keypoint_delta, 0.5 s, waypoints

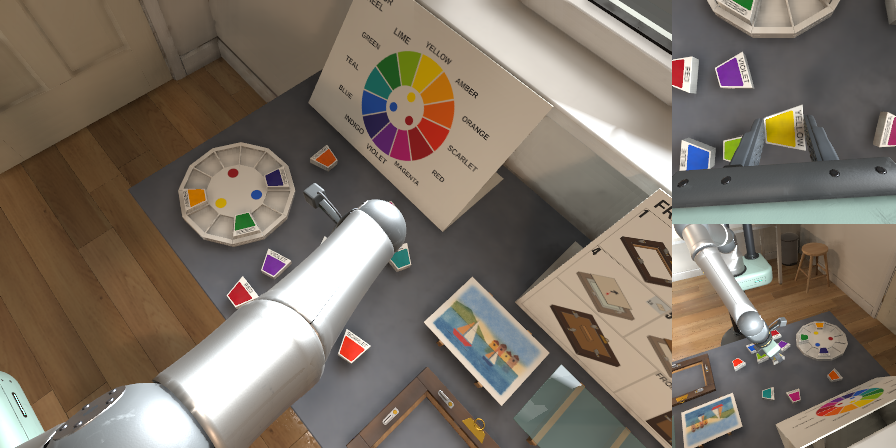R 9 701 267, -26 94 22, 62 -1 78, 43. Camera 771, 3 91 42, 100 -3 0

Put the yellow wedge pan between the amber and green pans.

R464500539515500457445498464
